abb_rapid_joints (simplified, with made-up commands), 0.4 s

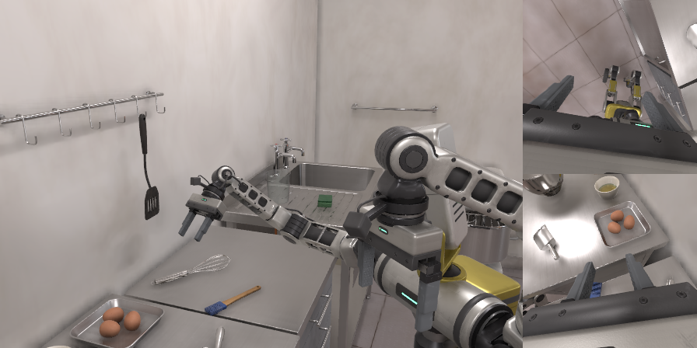R joints 64 75 -17 69 -82 93 -41, 476 -522 198, 65 40 -65, 56 -83 5, 50. L joints 166 19 -144 61 -26 115 -159, 376 223 380, 0 0 -100, 0 -100 0, 110. Torso joints 324. Camera 760 646 719, -39 -88 -28, -91 40 -1
T_ROB_R: MoveAbsJ [63.8,74.7,-17.5,68.9,-81.7,93.1,-41.1], v10, fine, tool0;
T_ROB_R: g_MoveTo 50.2;
T_ROB_L: MoveAbsJ [165.6,18.7,-144.3,61.0,-26.0,115.2,-158.6], v10, fine, tool0;
T_ROB_L: g_MoveTo 110.0;
Set_torso [323.7];

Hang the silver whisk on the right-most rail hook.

T_ROB_R: MoveAbsJ [64.1,75.0,-23.7,64.9,-95.8,88.9,-37.9], v300, fine, tool0;
